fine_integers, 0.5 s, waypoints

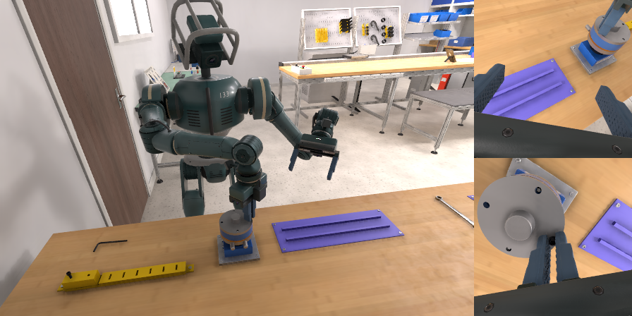R 526 83 130, 0 0 -100, -69 72 0, 8. L 431 294 193, 64 -50 -58, -62 -79 -1, 110. Base. Camera 1036 -2 604, -87 10 -48, 13 99 -4
52592,8254,13004,-11679,29127,14,846,43141,29401,19344,24114,-8414,12541,10964,0,0,0

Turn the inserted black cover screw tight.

52597,8252,13002,3714,31163,-16,0,43136,29403,19348,24114,-8414,12543,10964,-5,0,0
